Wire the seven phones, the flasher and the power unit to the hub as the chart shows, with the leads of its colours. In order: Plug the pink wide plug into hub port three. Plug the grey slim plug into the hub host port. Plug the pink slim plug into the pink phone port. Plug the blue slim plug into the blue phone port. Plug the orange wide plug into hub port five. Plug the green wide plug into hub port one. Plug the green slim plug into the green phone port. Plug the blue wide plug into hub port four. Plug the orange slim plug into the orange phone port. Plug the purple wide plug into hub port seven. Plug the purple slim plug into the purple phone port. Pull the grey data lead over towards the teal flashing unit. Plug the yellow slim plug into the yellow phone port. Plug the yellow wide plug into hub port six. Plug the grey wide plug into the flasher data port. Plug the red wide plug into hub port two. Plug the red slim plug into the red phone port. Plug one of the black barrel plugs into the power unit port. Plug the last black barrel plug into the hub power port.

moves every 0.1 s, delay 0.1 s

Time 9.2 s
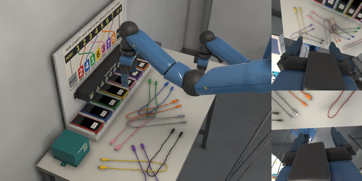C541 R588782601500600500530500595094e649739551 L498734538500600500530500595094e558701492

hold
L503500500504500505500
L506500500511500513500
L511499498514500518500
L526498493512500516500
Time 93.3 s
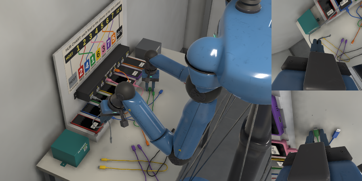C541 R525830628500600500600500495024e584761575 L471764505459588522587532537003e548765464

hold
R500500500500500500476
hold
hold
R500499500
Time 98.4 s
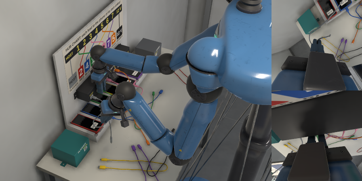C541 R462792583500600500543500590015e540737568 L471764505458588522587532537003e548765464

R488500506502500504500
R488500506502500504500
R488500506
R489500506
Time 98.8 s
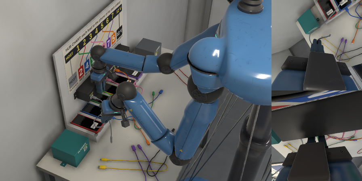C541 R461792583499600501543500590015e539736568 L472763505458588522587532537003e548765464

R495499503500500502500
R501499500499500500500
R502499499500500499500
hold
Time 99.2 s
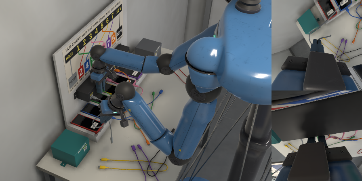C541 R461792583500600500543500590015e540738568 L470764505459588522587532537003e548765464

hold
hold
hold
R501499500500500500512
hold
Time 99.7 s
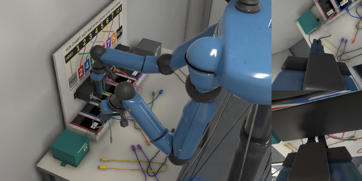C541 R461792583500600501543500590015e540738568 L470764505459588522587532537003e548765465

hold
hold
hold
R501497499
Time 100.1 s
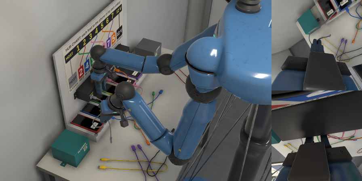C541 R461792583500600501543500590027e540738568 L471764505459588522587532537003e548765464

R503494499
R509489498500501500500
R516487498500503500500
R526490503499507500500
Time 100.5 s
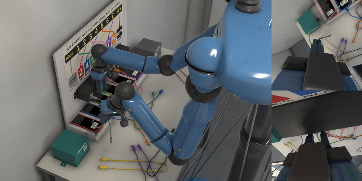C541 R464788582500600501544500590027e543741568 L470764505459588522587532537003e548765464

R534496510499511500500
R541503517500515499500
R544508522500518500500
R543511525501519503500
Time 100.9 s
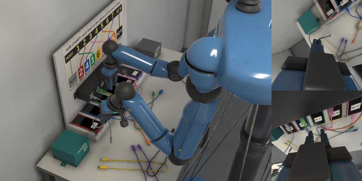C541 R478787586500600500557500582027e553749569 L471764505459588522587532537003e548765464

R542513525502519505500
R542516524500519501500
R543519523498519495500
R542521522498519495500
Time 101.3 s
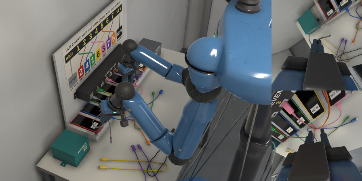C541 R499794599497600501581502558027e573759570 L471764505459588522587532537003e548765464

R541522523499519498500
R541522523500519500500
R541521522501519500500
R541521522501519499500
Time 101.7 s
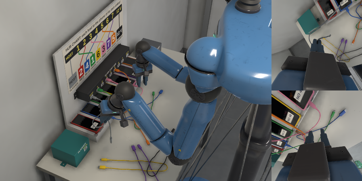C541 R518804609499600500595501532027e586763568 L471764505459588522587532537003e548765464

R538521522500519499500
R527519522500518500500
R514516520501516500500
R502511514501512500500
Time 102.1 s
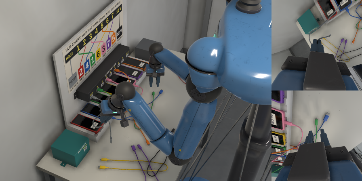C541 R532813619500600500600500504027e592764568 L471764505459588522587532537003e548765464

R495506509500507500500
R496502504500503500500
hold
hold
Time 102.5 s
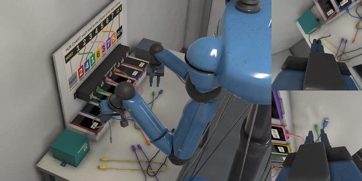C541 R531815623500600500600500494027e590764569 L471764505459588522587532537003e548765464

R499505498
R499511495
R498518493
R498523492
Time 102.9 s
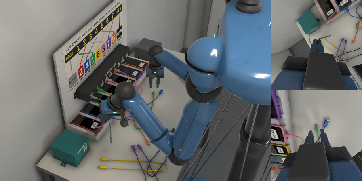C541 R531819621500600500600500494027e591764568 L471764505459588522587532537003e548765464

R499522493
R500518496
R500513498
R500507500
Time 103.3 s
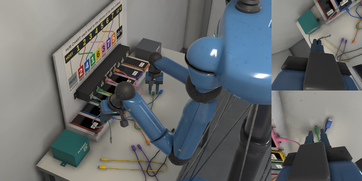C541 R530827619500600500600500494027e591764567 L471764505459588522587532537003e548765464

R500503500
hold
hold
R500499500500500500473
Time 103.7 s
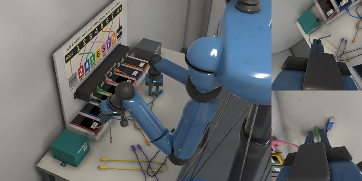C541 R530829619500600500600500494027e591764567 L471764505459588522587532537003e548765464

hold
hold
hold
hold
hold
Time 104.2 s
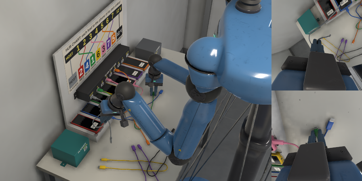C541 R530829619500600500600500494011e591764568 L471764505459588522587532537003e548765464

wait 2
R500496500
R500491499
R499483497500498500500
R497477493500496499500
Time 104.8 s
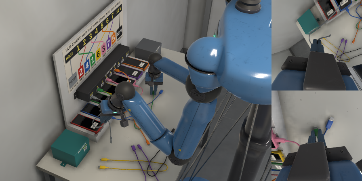C541 R530825618500600500600500495011e592764567 L471764505459588522587532537003e548765464

R496475487500491499500
R497476480500485500500
R499482473501481500500
R499489466501479500500
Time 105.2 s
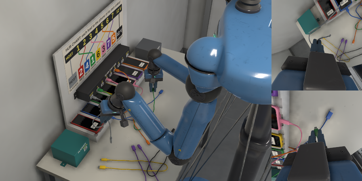C541 R528816612500600501599500512011e593765565 L471764505459588522587532537003e548765464

R492494461501477500500
R484498457501477501500
R479500454501477501500
R477500454501477501500
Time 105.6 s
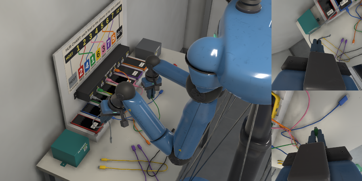C541 R523814591499600504587499550011e597765559 L471764505459588522587532537003e548765464

R475500456500477501500
R474500461500477501500
R469502475500477502500
R464503490500478502500
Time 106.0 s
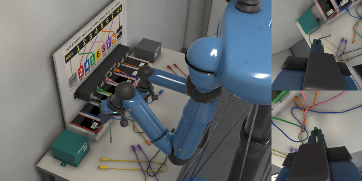C541 R511814575496600504564500577011e591765559 L471764505459588522587532537003e548765465

R463505504501481501500
R464507513501485501500
R469508515500491501500
R477508512500496501500
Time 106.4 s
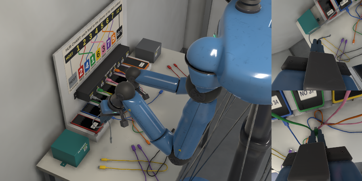C541 R495817578494600503544500590011e577761561 L471764505459588522587532537003e548765464

R485506508
R492503504
R497501502
R499500501
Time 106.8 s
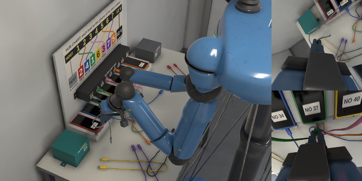C541 R490819581493600504543500590011e573760563 L471764505459588522587532537003e548765464

hold
hold
R497500501
R494500503
R492500505
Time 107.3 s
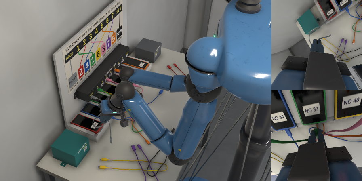C541 R489819581493600504543500590011e571759563 L471764505459588522587532537003e548765464

R491500504
R492500504500500501500
R493500504
R494500503
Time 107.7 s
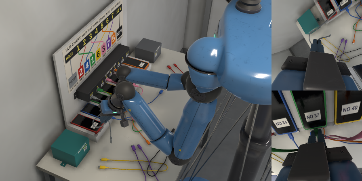C541 R487819583493600503543500590011e568758564 L471764505459588522587532537003e548765464

hold
hold
hold
R494501503501500502500
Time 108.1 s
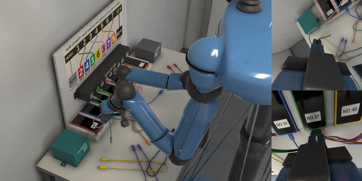C541 R486819583493600503543500590011e568758564 L471764505459588522587532537003e548765464

R492501504
R490501505502500503500
R488501506502500504500
hold
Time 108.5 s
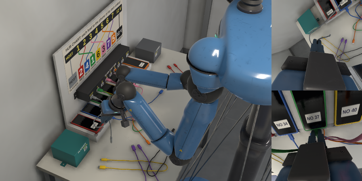C541 R486819583493600504543500590011e568757564 L472763505458588522587532537003e548765464

R489501505
R495500502501500502500
R501500499500500500500
R503500499499500499500
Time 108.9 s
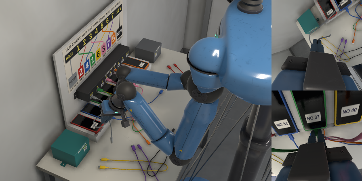C541 R486820583492600504543500590011e568758564 L471764505459588522587532537003e548765464

hold
R502500499
hold
hold
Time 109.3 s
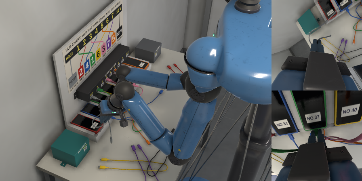C541 R486819583493600503543500590011e569758564 L470764505459588522587532537003e548765465

hold
R501500499500500500512
hold
hold
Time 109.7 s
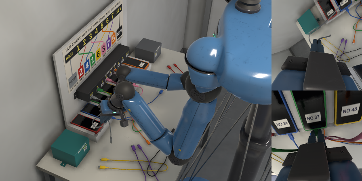C541 R486819583493600503543500590011e569758564 L471764505459588522587532537003e548765464

hold
hold
hold
R500498500
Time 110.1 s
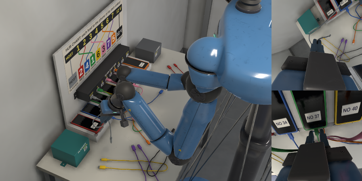C541 R487820582493600503543500590023e569758564 L471764505459588522587532537003e548765464

R501495500
R506491498500501500500
R513486494500502500500
R522485489500507499503
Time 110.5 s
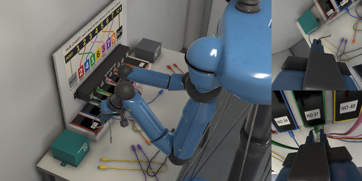C541 R489816581493600504544500590023e572759563 L471764505459588522587532537003e548765464

R533488484500514499500
R541493483499521499506
R545498485499526499500
R543501497499529499500
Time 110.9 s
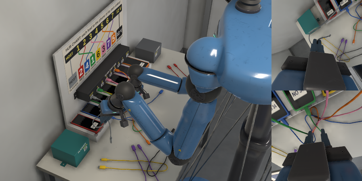C541 R507812575495600505569500572029e588764559 L471764505459588522587532537003e548765464

R537502516499530499500
R531502532498530499500
R528503542498530499500
R526503547499529499500
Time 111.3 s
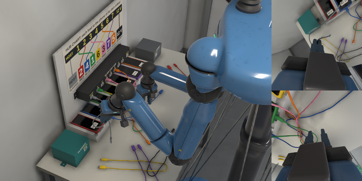C541 R520813584498600504592501539029e596765559 L471764505459588522587532537003e548765464

R525503548499529499500
R526503548499530499500
R526503548499530500500
R524502547499529500500
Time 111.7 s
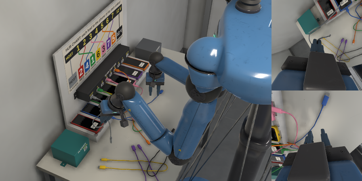C541 R531814605500600501600500493029e598765560 L471764505459588522587532537003e548765464

R523502545499527500500
R519502538500522500500
R513502527500516500500
R507501515500509500500
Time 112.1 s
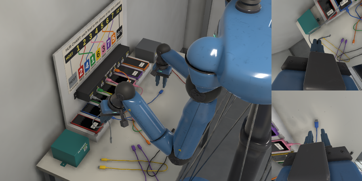C541 R541816624500600499589500455029e596765566 L471764505459588522587532537003e548765464

R503499506501503499500
hold
hold
hold
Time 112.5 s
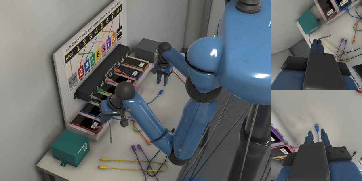C541 R542815626501600500588500452029e595765567 L471764505459588522587532537003e548765464

R499505498500501500500
R498512496500502500500
R497519494500503500500
R497523493500504501500
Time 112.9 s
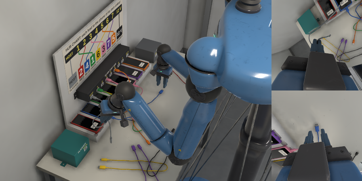C541 R541820624501600500586499450029e596765566 L471764505459588522587532537003e548765464

R498522494500504501500
R498518497
R499512499
R500507500500500500500
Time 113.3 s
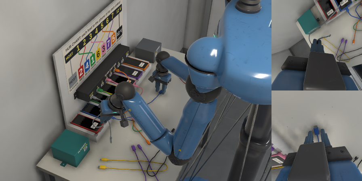C541 R540829623500600500585500447029e596765565 L471764505459588522587532537003e548765464

hold
R500500500
R500500500500500500471
hold
R500499500
hold
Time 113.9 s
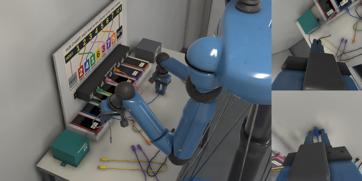C541 R540830623500600500585500447029e596765565 L471764505459588522587532537003e548765464

hold
hold
hold
hold
R500496500
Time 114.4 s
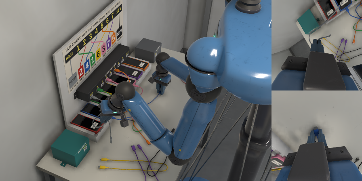C541 R540829623500600500585500447015e596765565 L471764505459588522587532537003e548765464

R499490499
R497483498500497500500
R493477498500493500500
R484473496500486500500
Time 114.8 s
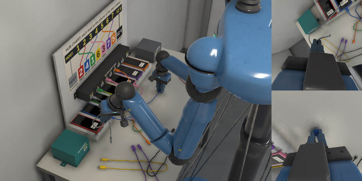C541 R539824622500600500586500450015e595765566 L471764505459588522587532537003e548765464

R476470493500479500500
R472469492500473500500
R470470491500469500500
R469470491499468500500
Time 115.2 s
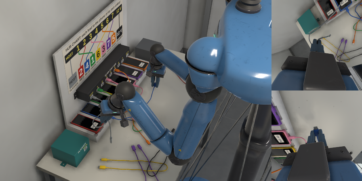C541 R529811619500600501598500483015e589763569 L471764505459588522587532537003e548765464

R468471491499467500500
R466474490500467500500
R465477490500467500500
R463480489500466500500
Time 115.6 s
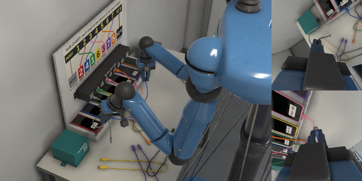C541 R514798615500600500594500533015e577760573 L471764505459588522587532537003e548765465

R461482489500466500500
R462483489500467500500
R463484490500469500500
R465489493500474500500
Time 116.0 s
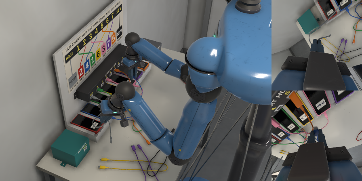C541 R497790610501600501565499576015e563753576 L471764505459588522587532537003e548765464

R469495497499480501500
R475502502499488501500
R480508506500495501500
R487508506
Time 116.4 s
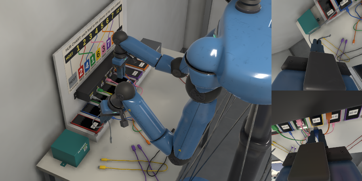C541 R484790609500600500543500590015e554747578 L471764505459588522587532537003e548765464

R492505504
R497502502
hold
hold
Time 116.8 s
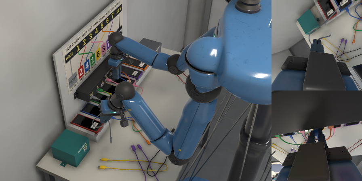C541 R480792611500600500543500590015e553746579 L471764505459588522587532537003e548765464

hold
R496499503
R493499505
R492499505
